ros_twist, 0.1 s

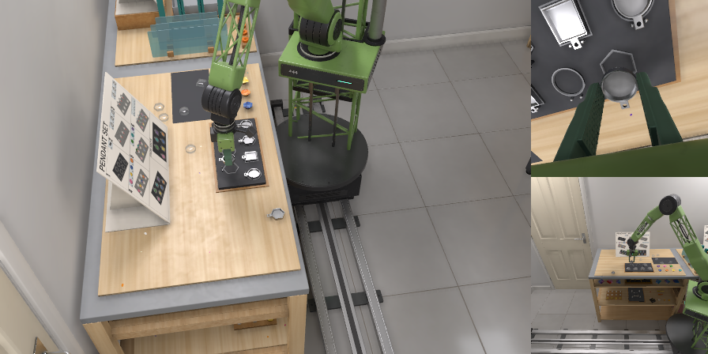R 769 -92 68, 0 0 -100, 91 41 1, 38. Base. Camera 1859 461 1359, -61 -24 -75, -34 94 -3

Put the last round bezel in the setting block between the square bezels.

twist: {linear: {x: -0.204, y: -0.088, z: -0.057}, angular: {x: 0.01, y: 0.01, z: 0.19}}
gripper: {position: 0.036}
cmd_vel: {linear: {x: 0.000, y: 0.000}, angular: {z: 0.00}}
